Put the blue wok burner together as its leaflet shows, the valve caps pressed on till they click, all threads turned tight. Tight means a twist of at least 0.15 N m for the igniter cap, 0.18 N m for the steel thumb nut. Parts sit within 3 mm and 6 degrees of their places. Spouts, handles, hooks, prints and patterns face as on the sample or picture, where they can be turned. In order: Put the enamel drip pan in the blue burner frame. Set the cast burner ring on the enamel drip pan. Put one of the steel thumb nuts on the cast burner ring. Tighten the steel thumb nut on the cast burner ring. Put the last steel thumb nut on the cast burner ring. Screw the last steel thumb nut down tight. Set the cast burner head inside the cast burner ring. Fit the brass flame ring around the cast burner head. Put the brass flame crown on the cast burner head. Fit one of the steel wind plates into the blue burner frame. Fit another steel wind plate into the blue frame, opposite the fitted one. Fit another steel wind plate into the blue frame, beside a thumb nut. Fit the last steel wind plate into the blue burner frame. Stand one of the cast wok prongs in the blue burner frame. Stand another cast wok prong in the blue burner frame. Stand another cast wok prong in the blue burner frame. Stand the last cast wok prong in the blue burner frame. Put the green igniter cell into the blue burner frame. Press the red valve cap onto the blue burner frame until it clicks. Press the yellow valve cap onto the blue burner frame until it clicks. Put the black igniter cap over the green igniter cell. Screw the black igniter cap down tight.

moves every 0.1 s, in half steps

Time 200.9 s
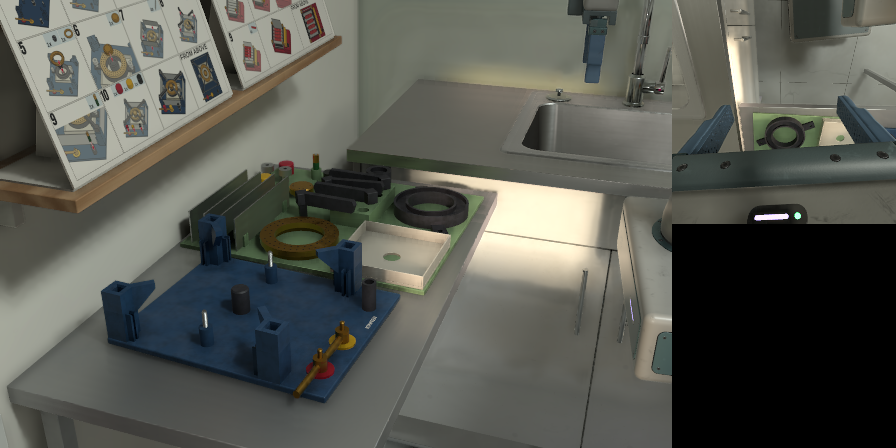C525 R597583561500600499475499403110e632484491

hold
B505500498
B517500494
B532500487
B545499481
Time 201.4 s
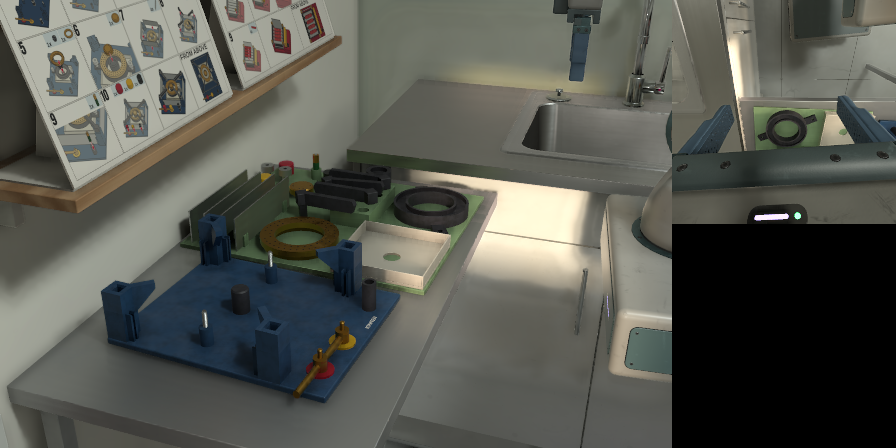C525 R590583564500600499473499404110e626484492

B553499478
B555499478
B551499481
B542499483
B529500489
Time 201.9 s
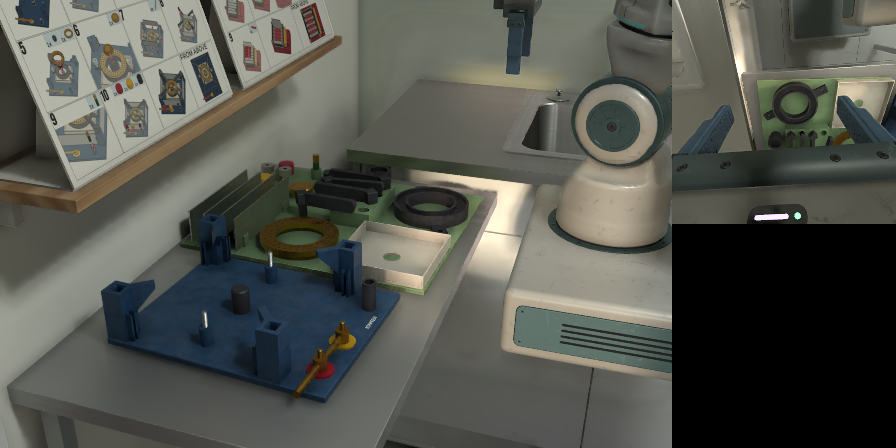C525 R570583575500600499466499406110e600484501

B513500496
hold
hold
hold
hold
